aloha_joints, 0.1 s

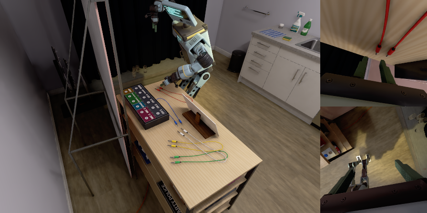R joints 15 124 34 122 -49 90 -136, 338 -319 368, 0 0 -100, 0 -100 0, 110. L joints -21 108 2 125 138 -5 112, 401 303 58, 42 -58 -70, 81 59 0, 33. Torso joints 445. Base. Camera 783 1744 1086, -18 -73 -66, -97 24 0
[-0.361, 1.878, 0.026, 2.177, 2.412, -0.087, 1.960, 0.30, 0.255, 2.168, 0.586, 2.125, -0.857, 1.570, -2.367, 1.00, 0.445, 0.000, 0.000, 0.000]

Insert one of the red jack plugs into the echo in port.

[-0.424, 1.866, 0.071, 2.170, 2.406, -0.062, 1.952, 0.30, 0.255, 2.168, 0.586, 2.125, -0.857, 1.570, -2.367, 1.00, 0.445, 0.000, 0.000, 0.000]
